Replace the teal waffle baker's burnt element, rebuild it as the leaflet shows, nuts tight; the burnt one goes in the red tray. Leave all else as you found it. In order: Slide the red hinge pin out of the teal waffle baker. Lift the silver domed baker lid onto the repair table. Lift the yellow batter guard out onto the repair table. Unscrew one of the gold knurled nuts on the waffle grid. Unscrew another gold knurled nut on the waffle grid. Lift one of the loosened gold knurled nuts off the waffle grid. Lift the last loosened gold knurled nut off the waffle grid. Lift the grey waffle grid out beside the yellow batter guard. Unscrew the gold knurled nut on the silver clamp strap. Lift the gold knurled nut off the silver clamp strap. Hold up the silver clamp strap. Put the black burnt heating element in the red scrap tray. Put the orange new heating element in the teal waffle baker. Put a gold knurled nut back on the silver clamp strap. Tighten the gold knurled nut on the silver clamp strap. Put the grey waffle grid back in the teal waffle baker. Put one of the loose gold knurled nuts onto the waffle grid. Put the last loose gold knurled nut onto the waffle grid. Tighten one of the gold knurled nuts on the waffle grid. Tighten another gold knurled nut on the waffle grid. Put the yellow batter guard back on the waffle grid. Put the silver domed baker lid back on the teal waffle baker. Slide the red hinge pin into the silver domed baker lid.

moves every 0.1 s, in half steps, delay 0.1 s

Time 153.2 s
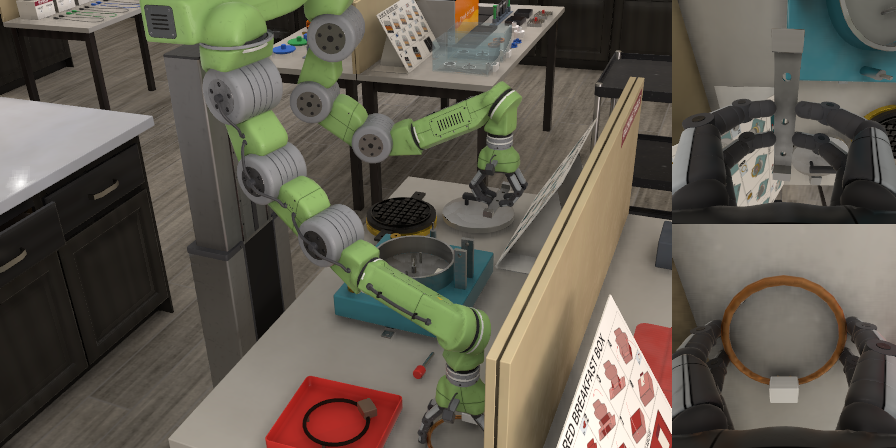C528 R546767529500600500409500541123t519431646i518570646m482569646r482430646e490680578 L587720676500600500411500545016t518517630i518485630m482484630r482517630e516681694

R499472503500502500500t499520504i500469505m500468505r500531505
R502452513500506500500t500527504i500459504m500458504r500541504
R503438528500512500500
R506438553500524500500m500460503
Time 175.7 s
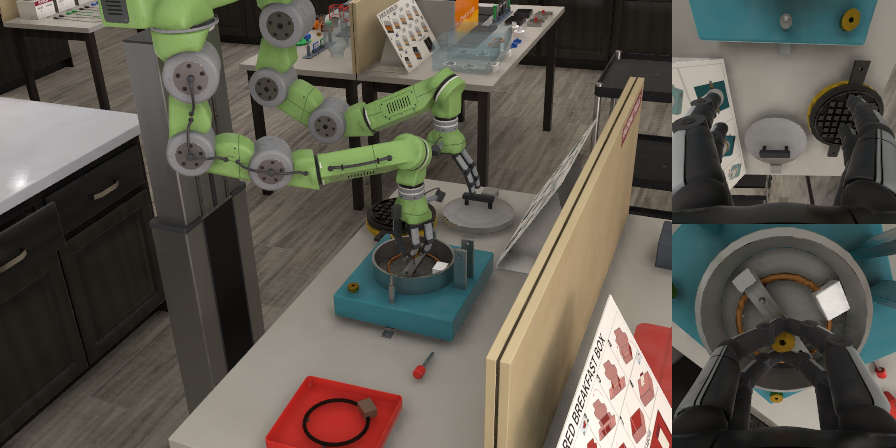C528 R534739656500600500552500415000t519496646i518506646m482501644r482495646e458673648 L560720707500600500410500544126t518574646i518426647m482426646r482574646e489681727

R497514499
R496508500502502499500
R497502499502512499500
R497500499502552499500t499513493
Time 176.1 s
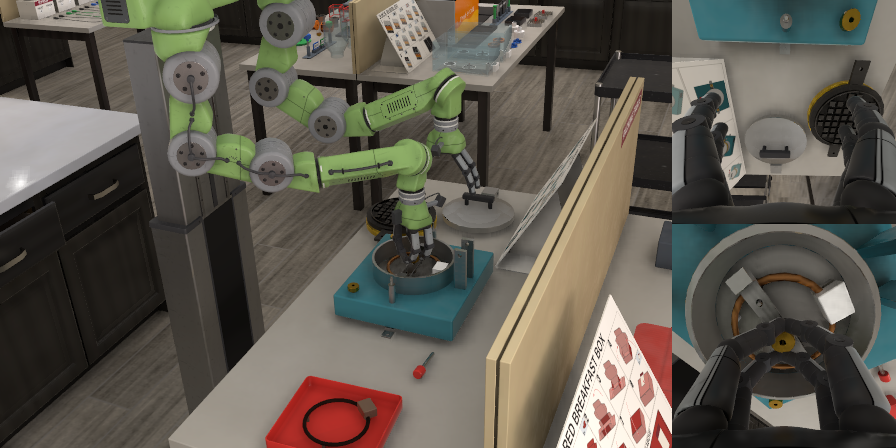C528 R535742655500600500552500415000t519498645i518504645m482501644r482494646e458674648 L560720707500600500410500544126t518574646i518426647m482426646r482574646e489681727

R496498500500594500500
R496498500500618500500
R498498501500622500500
R498498501500624500500
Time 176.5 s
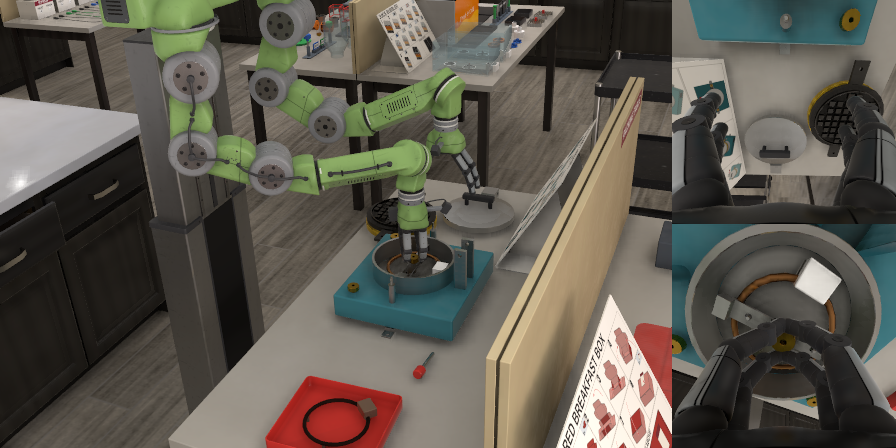C528 R534742655500600500497500400000t520498645i518504646m482502644r482495645e457676648 L560720707500600500410500544126t518574646i518426647m482426646r482574646e489681727

R497498499498624501500
R497500499500624500500
R500500500500622500500
R499498498500622500500 L497498499
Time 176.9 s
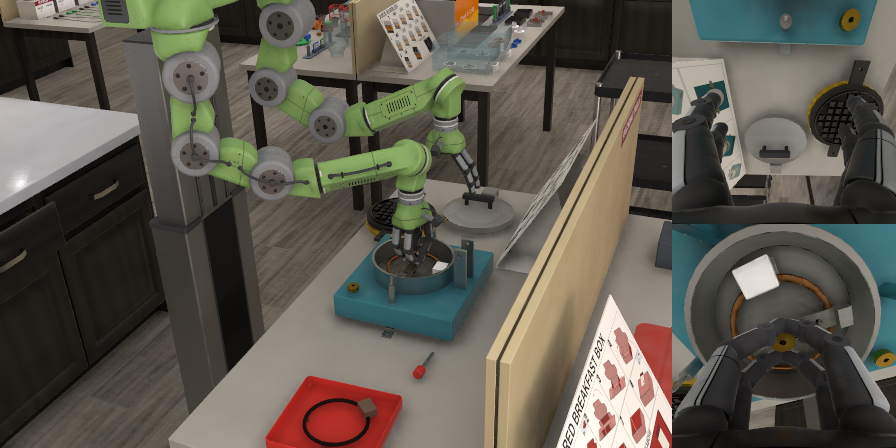C528 R534742655500600500420500440000t520497646i518504646m482502645r482495645e457679648 L560720707500600500410500544126t518574646i518426647m482426646r482574646e489681727

R499498498498622501500
R499498498500622500500
R499498498500624500500e502504499
R499498498500624500500
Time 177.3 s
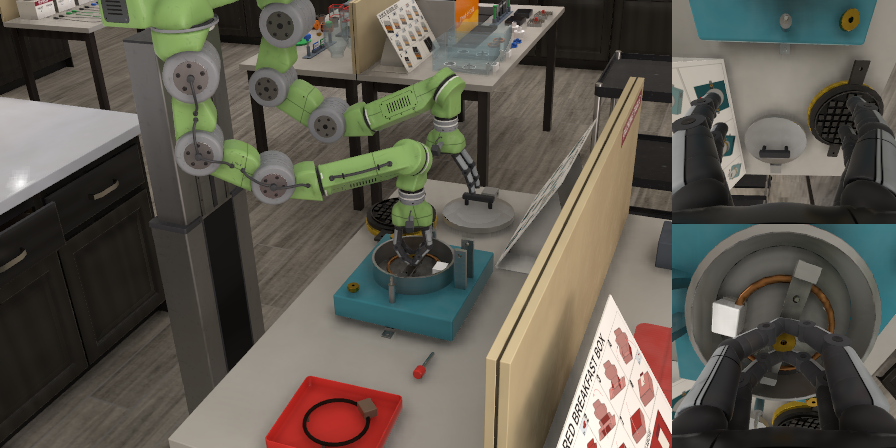C528 R534742656500600500403500523000t520497646i518504645m482502645r482496645e458682648 L560720707500600500410500544126t518574646i518426647m482426646r482574646e489681727

R496498497500622500500
R496498497499622498500m500481489
R496500497498624501500
R496500497500624500500
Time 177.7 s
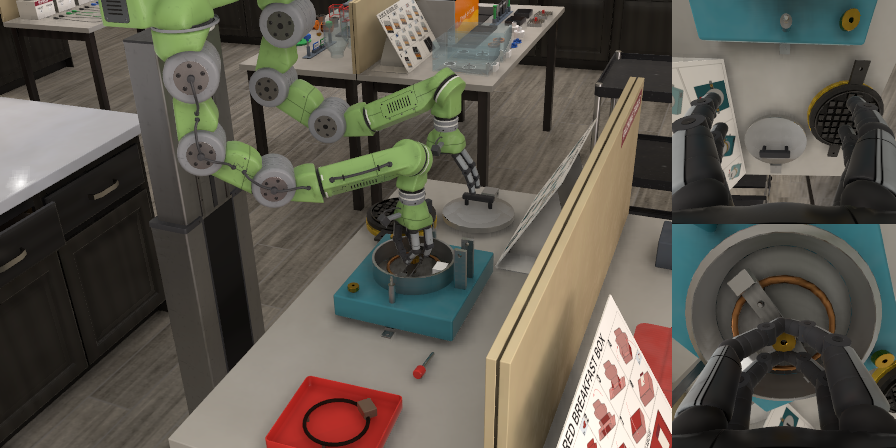C528 R535742656500600500447500585000t519497646i518504646m482503645r482496645e458684648 L560720707500600500410500544126t518574646i518426647m482426646r482574646e489681727

R496498497500622500500
R496498497500622500500
R496500497500624500500
R496500497499624498500
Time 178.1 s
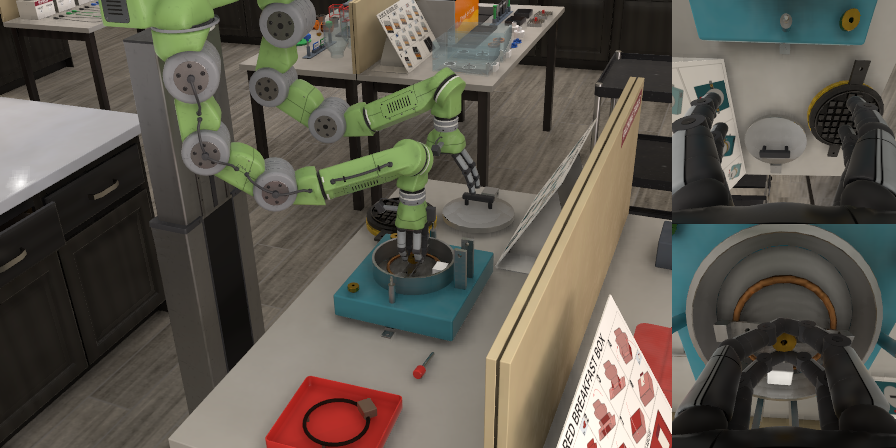C528 R535742656499600500544501590000t519498646i518504646m482503645r482497645e458686648 L560720707500600500410500544126t518574646i518426647m482426646r482574646e489681727

R497498499499624498500
R497498499500622500500
R497500499500622500500
R497498499500622500500
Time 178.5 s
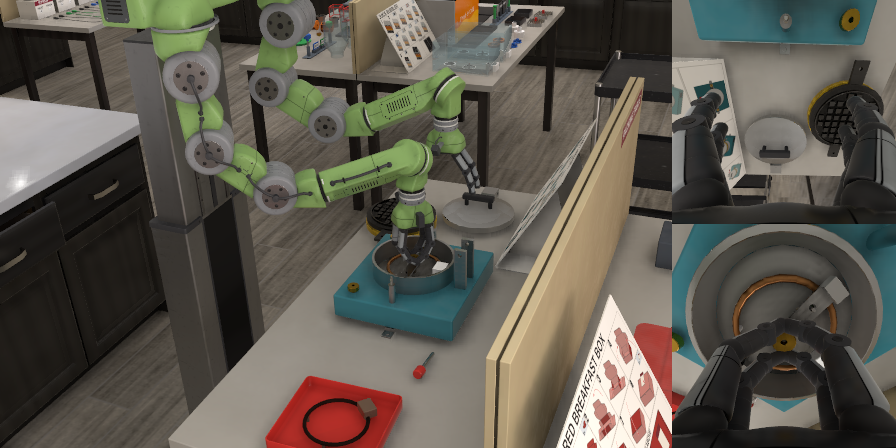C528 R535742656499600500598501522000t519497646i518504646m482503645r482497645e458688648 L560720707500600500410500544126t518574646i518426647m482426646r482574646e489681727

R496498500499614498500
R497498499499574498500
hold
hold
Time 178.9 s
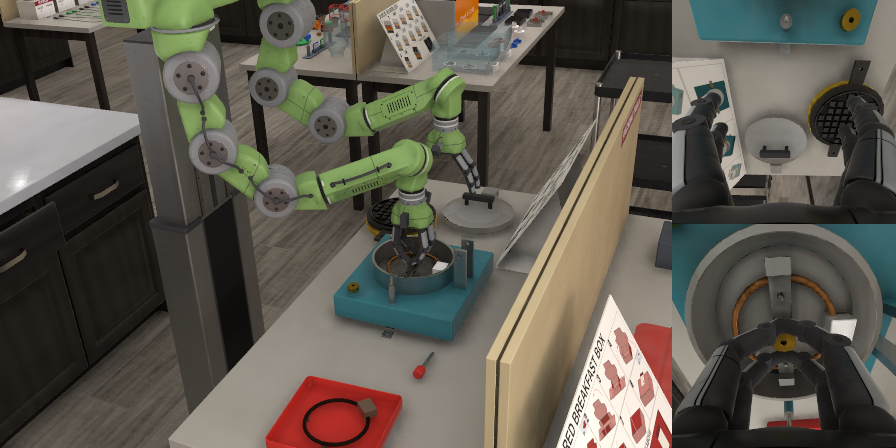C528 R535742656500600500588500452000t519497646i518504645m482503645r482497645e458690648 L560720707500600500410500544126t518574646i518426647m482426646r482574646e489681727

R497498499500500500500
Rm500481489r500518490
R496498500t499509495i500486493m500488493r500512494
R496496500502498499500t499498499i500499498m500501499r500499499
R496496500502496499500t499490501i500509501m500510502r500491502
R496496500500488500500t499488501i500510501m500511502r500489502
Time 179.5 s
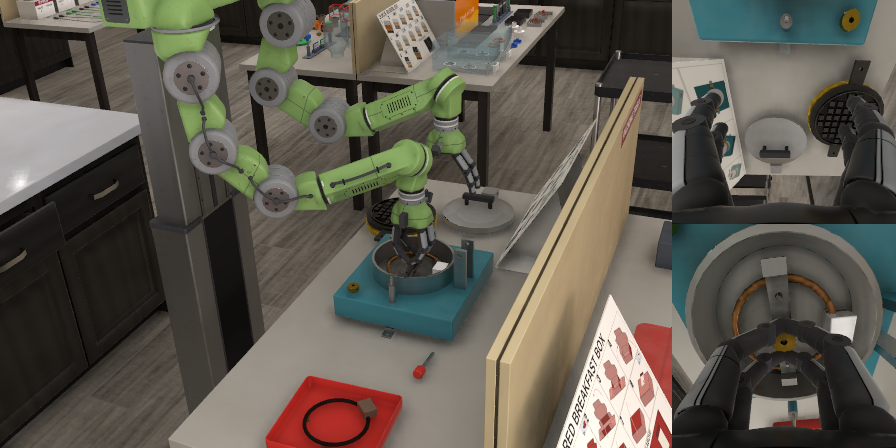C528 R535742655500600500586500448000t519497645i518504645m482503645r482496644e458690648 L560720707500600500410500544126t518574646i518426647m482426646r482574646e489681727

R496496502500448500500t499489502i500511502m500512503r500488503
R496498502500406500500i500509501m500509501r500491501
R497498499500382500500t500499500i500504500m500503500r500498500
R499500498500378500500t500501500i500499500m500499500
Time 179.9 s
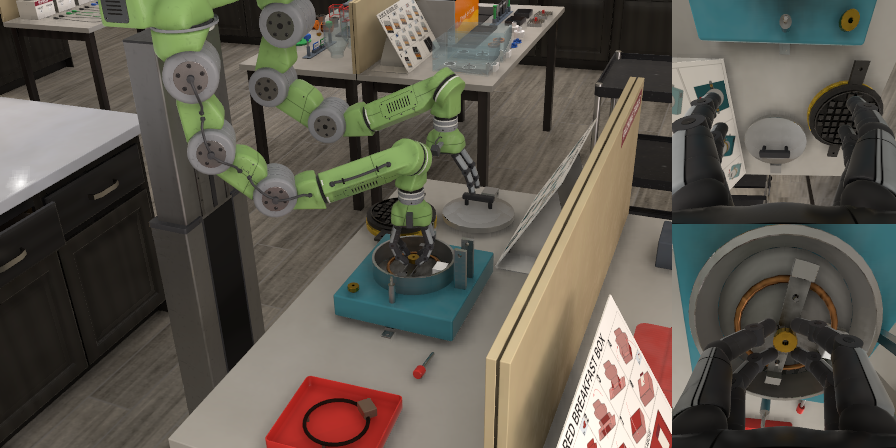C528 R534742656500600500600500492015t518485647i518516647m482516647r482484647e458689648 L560720707500600500410500544126t518574646i518426647m482426646r482574646e489681727

R499500498500378500500i500498500m500498500r500502500e502484499
R497498499500378500500
R496498500500378500500
R498498501500376500500
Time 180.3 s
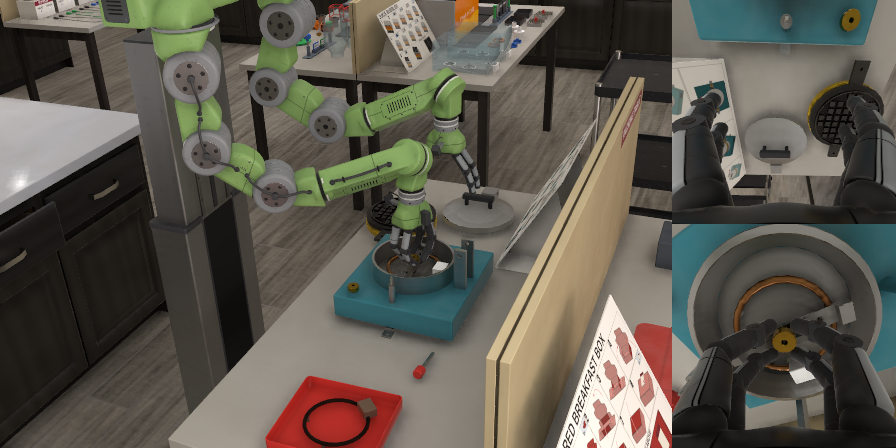C528 R534742656500600500569500573013t518486647i518515646m482514647r482486647e458687648 L560720707500600500410500544126t518574646i518426647m482426646r482574646e489681727

R497500499500376500500
R497498499500378500500
R497498499500378500500
R498500501500378500500
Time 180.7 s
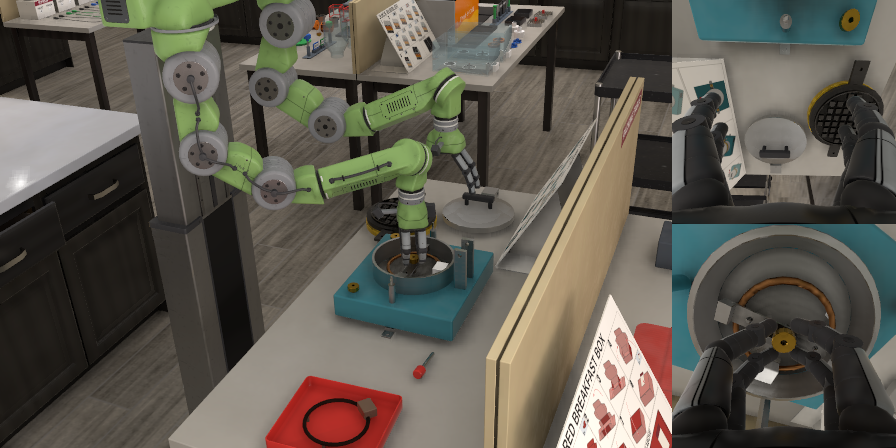C528 R534742656499600500487500599012t518486647i518514646m482514647r482486647e458685648 L560720707500600500410500544126t518574646i518426647m482426646r482574646e489681727

R498498501500378500500
R497498499500378500500
R497500499500378500500
R497500499500376500500
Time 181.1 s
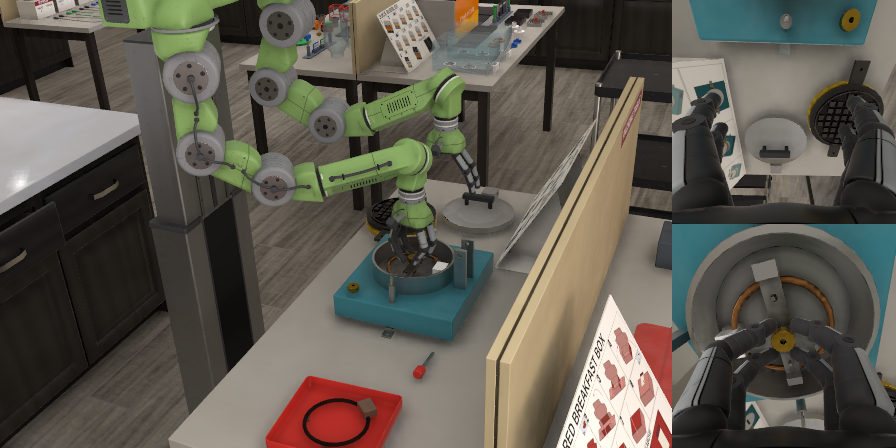C528 R534742656499600500415500552012t518486647i518514646m482514647r482486647e458683648 L560720707500600500410500544126t518574646i518426647m482426646r482574646e489681727

R497498499500376500500
R497498499500378500500
R497498499502378499500e497482499
R497498499502378499500
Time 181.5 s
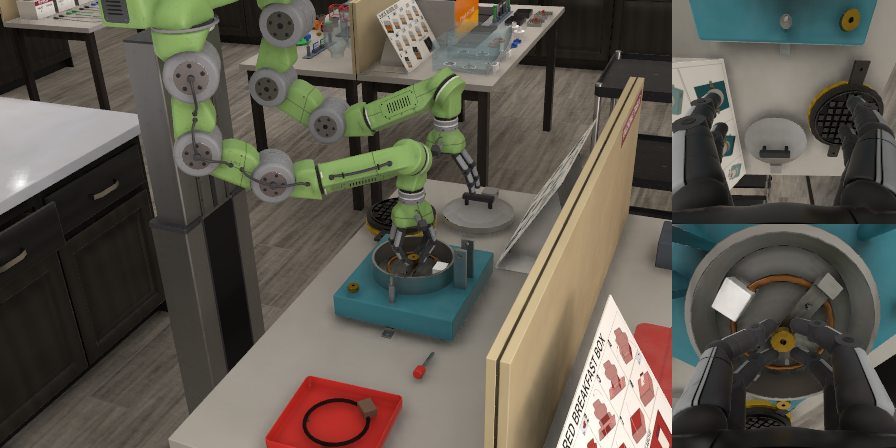C528 R534742656500600499406499466012t518486647i518514646m482514647r482486647e458680648 L560720707500600500410500544126t518574646i518426647m482426646r482574646e489681727

R496498500500378500500
R498498501499378498500
R498498501500378500500
R497500499500378500500
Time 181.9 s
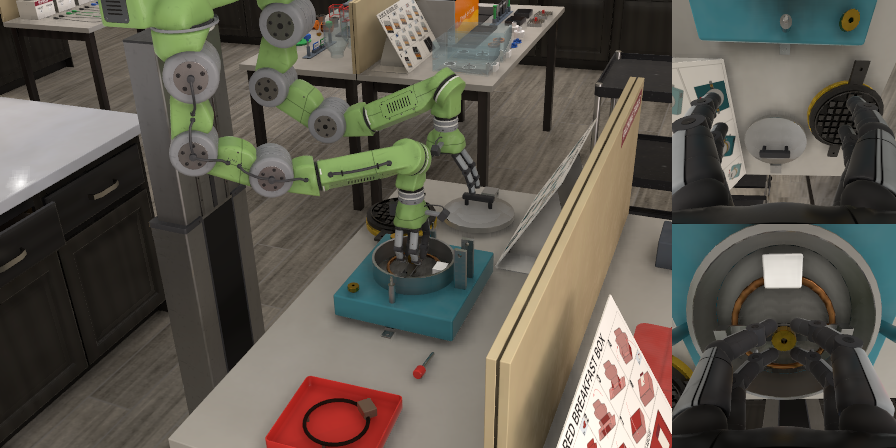C528 R534742656500600500467500406012t518486647i518514646m482514647r482486647e457677648 L560720707500600500410500544126t518574646i518426647m482426646r482574646e489681727

R497500499502378499500
R497498499502386499500
R497498499500426500500
hold
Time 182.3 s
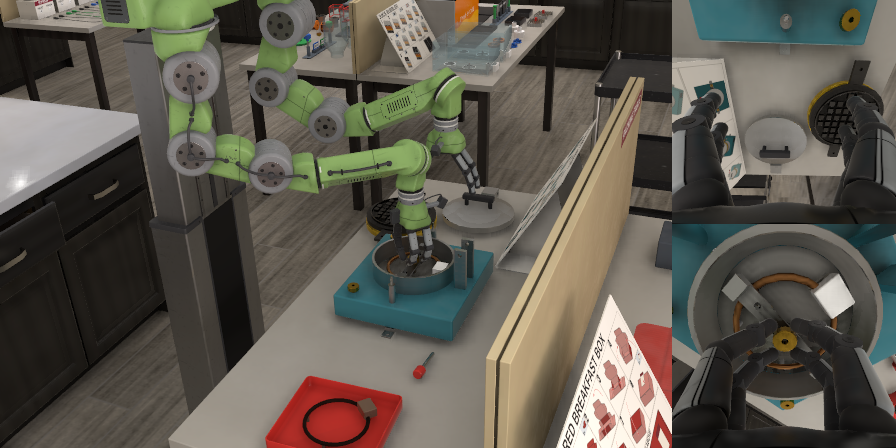C528 R534742656500600500541500409012t518486647i518514646m482514647r482486647e457675648 L560720707500600500410500544126t518574646i518426647m482426646r482574646e489681727

R497498499500496500500
hold
hold
R500502500t500503500i500498500m500497500r500503500
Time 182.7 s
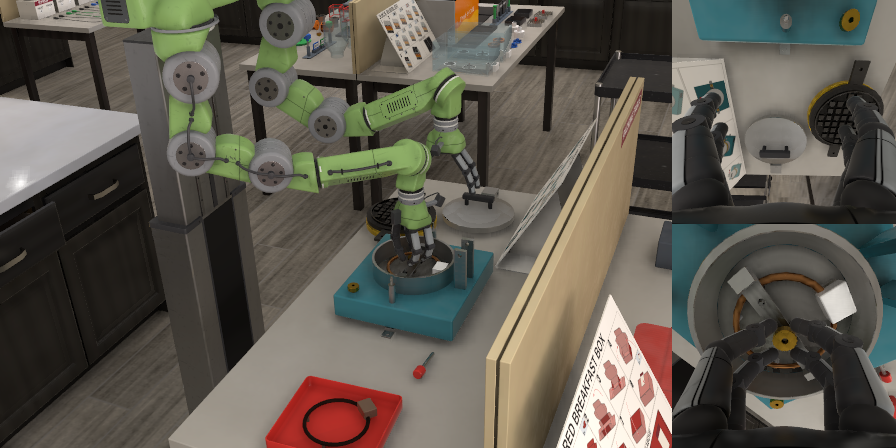C528 R534742656500600500552500415012t518486647i518514646m482514647r482486647e457674648 L560720707500600500410500544126t518574646i518426647m482426646r482574646e489681727

R502504499499502498500t500505500i500495500m500494500r500505500
R501502497499504498500t500505500r500505500
R499498498500504500500t500505500i500495500m500494500r500505500
R497498499500504500500t500505500i500495500m500494500r500501500
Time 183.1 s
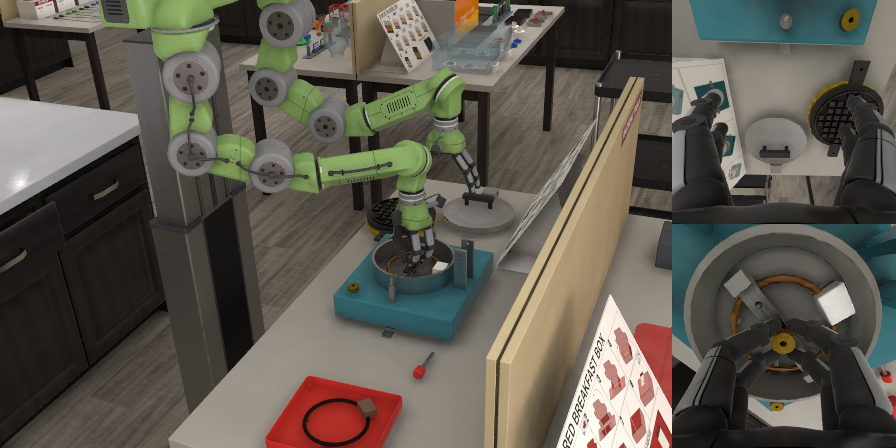C528 R535742655500600500551500414004t518490647i518510647m482510647r482489647e458674648 L560720707500600500410500544126t518574646i518426647m482426646r482574646e489681727

R497498499500512500500t500505499i500495500m500499499
R497500499500550500500t500502499i500498499m500496498r500504498
R498500501500594500500t500516492i500478488m500476487r500525488
R498498501500618500500t500528482i500463473m500460472r500540473
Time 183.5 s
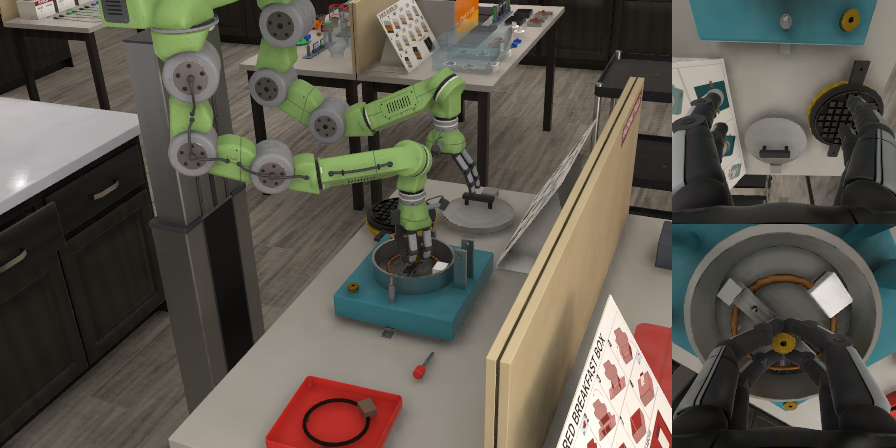C528 R535742655500600500536500407000t519493647i518507647m482508647r482490647e458675648 L560720707500600500410500544126t518574646i518426647m482426646r482574646e489681727

R497498499500622500500t500537471i500453457m500452455r500548456
R499498498499622498500r500546458
R500496500499622498500m500455457
R500496500500622500500t499534473r500544460
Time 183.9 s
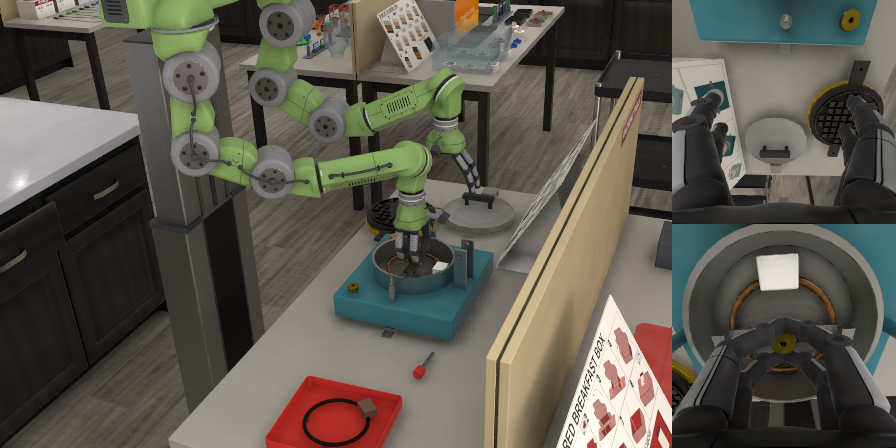C528 R534743655500600500453500412000t519496645i518505645m482503645r482497644e458678648 L560720707500600500410500544126t518574646i518426647m482426646r482574646e489681727

R500496500500624500500i500454458
R499496498500624500500e503504501
R499496498499622498500
R499496498499622498500
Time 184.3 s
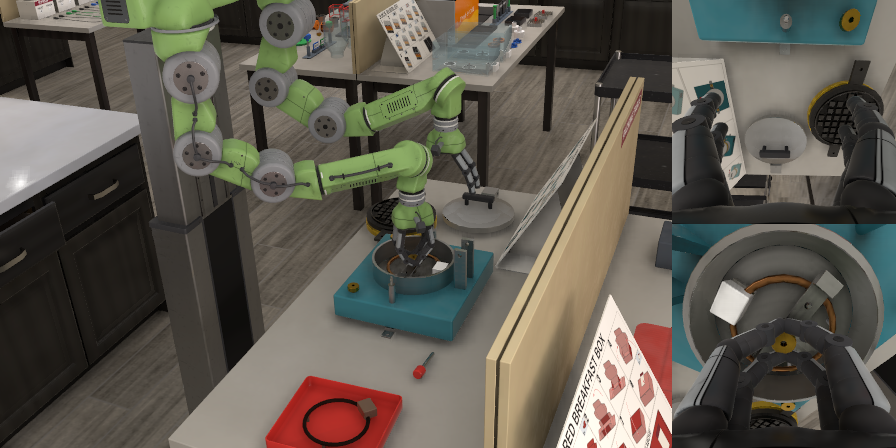C528 R534743656499600500400499493000t519496645i518505645m482503645r482497644e458680648 L560720707500600500410500544126t518574646i518426647m482426646r482574646e489681727

R499496498500622500500
R499496498500622500500
R499496498500622500500
R499496498500622500500m500453456
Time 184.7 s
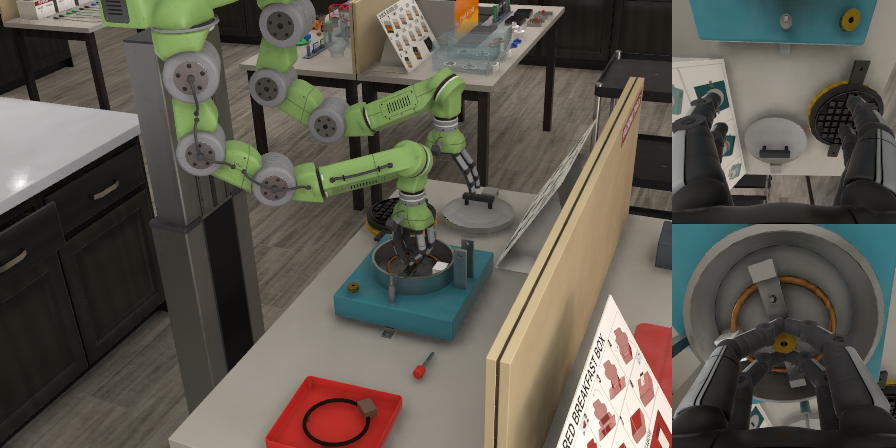C528 R535743656499600500431500572000t519496645i518505645m482504646r482497644e458683648 L560720707500600500410500544126t518574646i518426647m482426646r482574646e489681727

R499496498500622500500
R499496498500622500500
R497496499500624500500
R497496499500622500500
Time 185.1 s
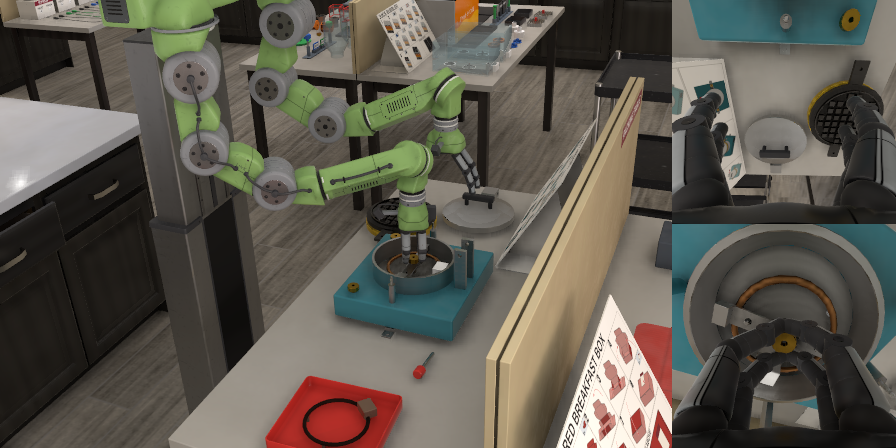C528 R535743656499600500513500599000t519496645i518505645m482504646r482498644e458685648 L560720707500600500410500544126t518574646i518426647m482426646r482574646e489681727

R497496499500622500500
R497496499500622500500
R499496498500622500500
R499496498500624500500r500542461
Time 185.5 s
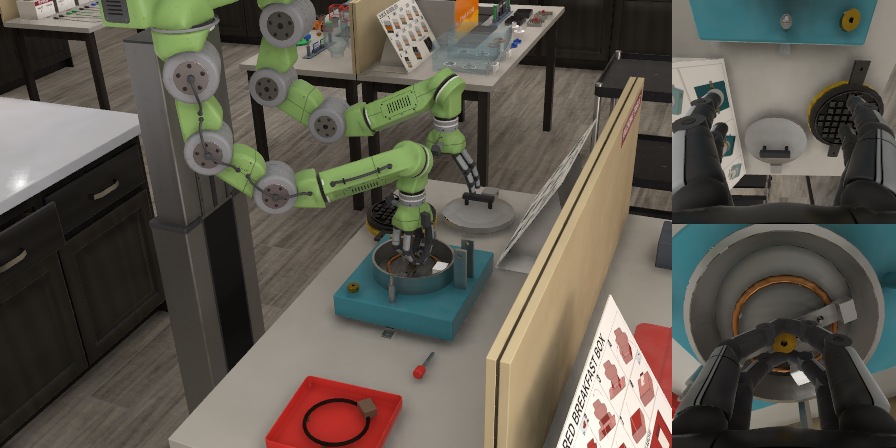C528 R535743656500600500585500553000t519496645i518505645m482505647r482498644e458687648 L560720707500600500410500544126t518574646i518426647m482426646r482574646e489681727

R497496499499624498500m500452454
R497496499499622498500m500453455
R497498499500614500500
R499498498500574500500
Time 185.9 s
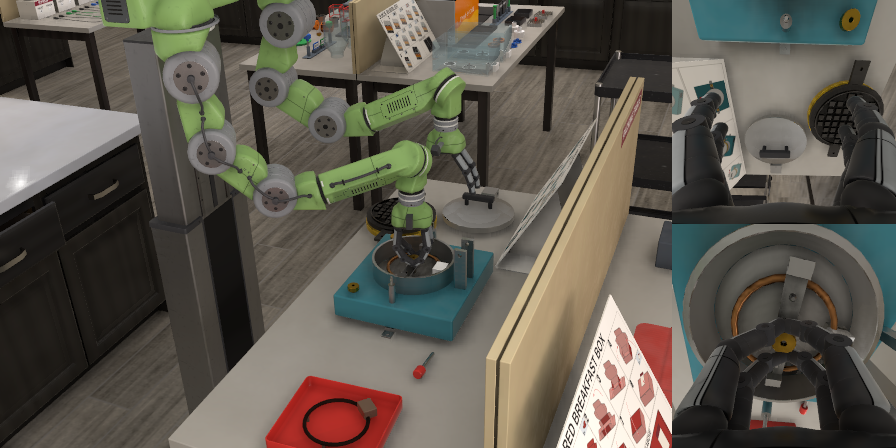C528 R535743656500600500595500468000t519496645i518505645m482504646r482498644e458690648 L560720707500600500410500544126t518574646i518426647m482426646r482574646e489681727

hold
R497496499
hold
Rt499533474i500455459m500452455r500542462
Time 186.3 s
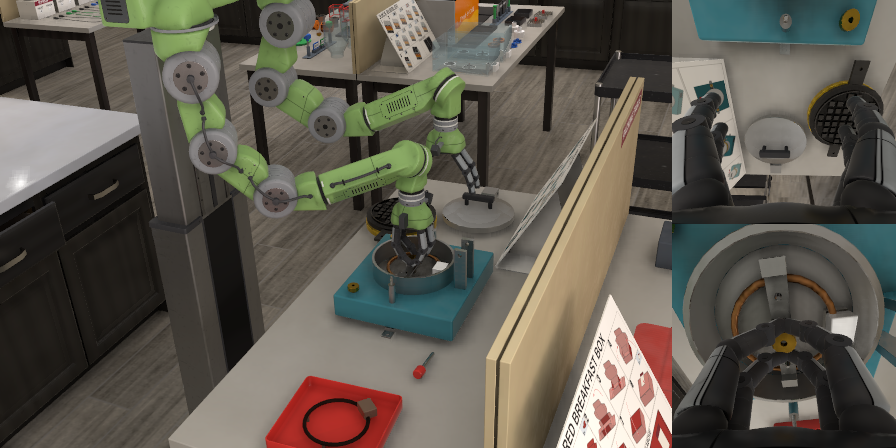C528 R535743656500600500585500447000t519496645i518505645m482505647r482498643e458690648 L560720707500600500410500544126t518574646i518426647m482426646r482574646e489681727

Rt499525483i500464473m500461469r500532476
R499494498502498499500t499506495i500487492m500485489r500509494
R499494498502496499500t499492501i500506501m500505499r500490503
R497494499500488500500t499491501i500509501m500507499r500488503
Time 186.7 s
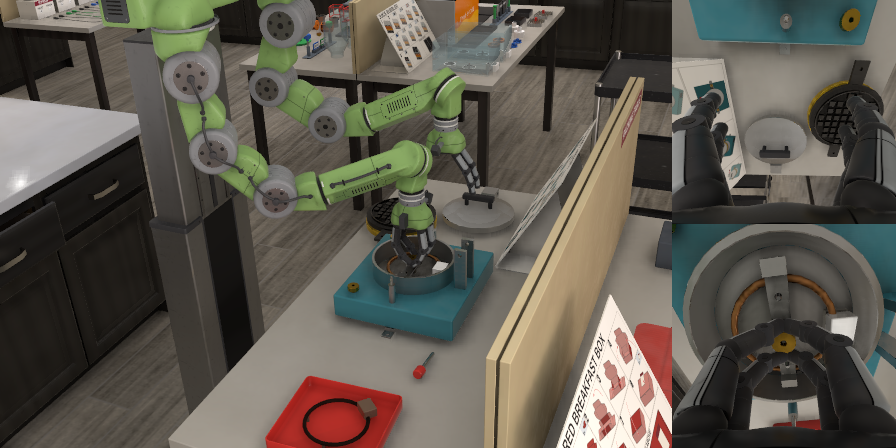C528 R535743656500600500585500448000t519495645i518505645m482507648r482498643e458690648 L560720707500600500410500544126t518574646i518426647m482426646r482574646e489681727

R498494501500448500500m500511502
R495498503500404500500t500495501i500506501m500508501r500491502
R496500500500382500500m500503501r500494502
R497500499500378500500t500499500r500498500e500484500
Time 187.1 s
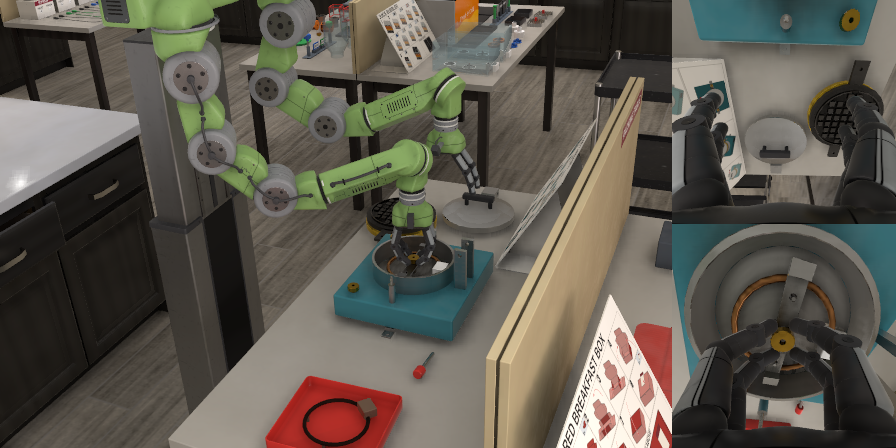C528 R535742656500600500600500493012t518486647i518514646m482514647r482486646e458689648 L560720707500600500410500544126t518574646i518426647m482426646r482574646e489681727

R497500499500378500500r500501500
R497500499500376500500t500501500
R497500499500376500500m500499499
R497498499500378500500
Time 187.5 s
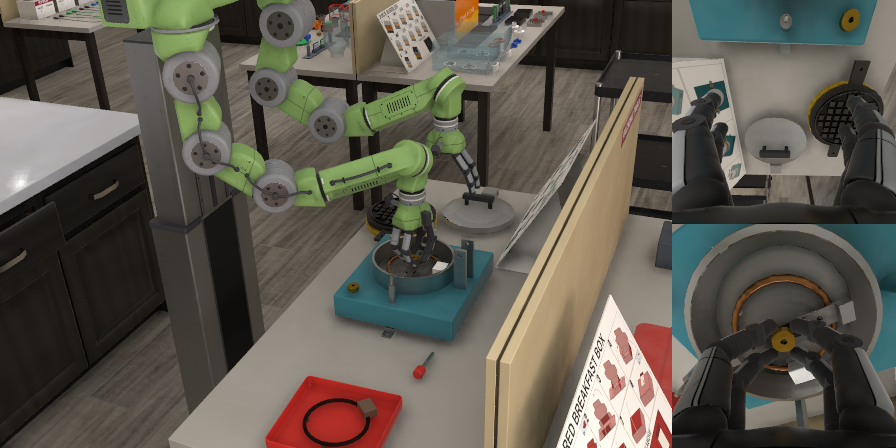C528 R535742655500600500568500573012t518486647i518514646m482515647r482486647e458687648 L560720707500600500410500544126t518574646i518426647m482426646r482574646e489681727

R497498499500378500500
R498498501500378500500
R498498501500378500500
R497498499500378500500
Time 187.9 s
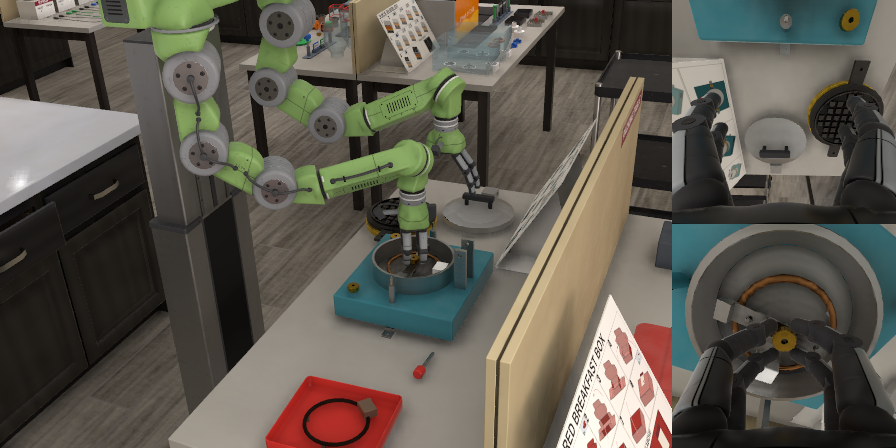C528 R535742655499600500498500600012t518486647i518514646m482514646r482486647e458685648 L560720707500600500410500544126t518574646i518426647m482426646r482574646e489681727

R497500499500378500500
R497500499499376498500
R497498499499378498500
R496498500500378500500
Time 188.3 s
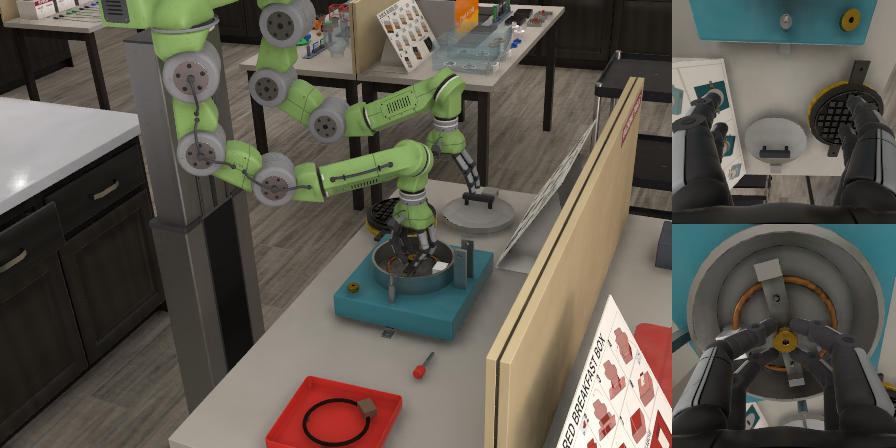C528 R535742655500600500414500552012t518486647i518514646m482514646r482486647e458683648 L560720707500600500410500544126t518574646i518426647m482426646r482574646e489681727

R498498501500378500500
R498498501500376500500
R497500499500376500500e500480500
R497500499500378500500
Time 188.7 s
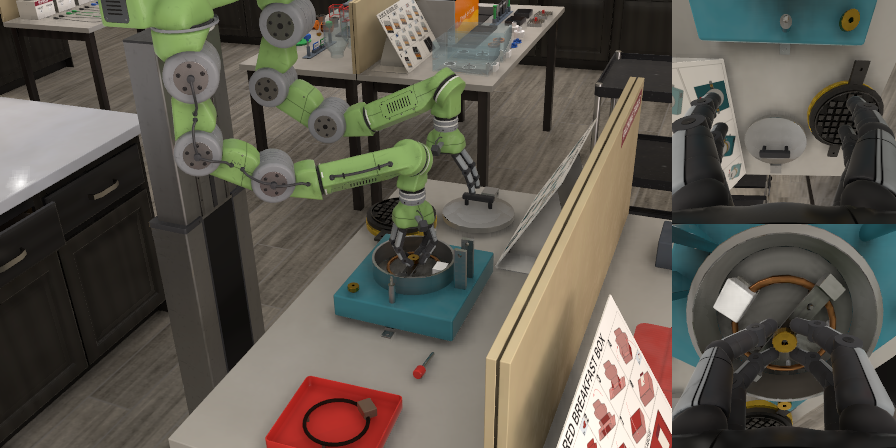C528 R535742656500600499406500466012t518486647i518514646m482514646r482486647e458680648 L560720707500600500410500544126t518574646i518426647m482426646r482574646e489681727

R497498499500378500500
R497498499500378500500
R497498499502378499500
R497498499502378499500
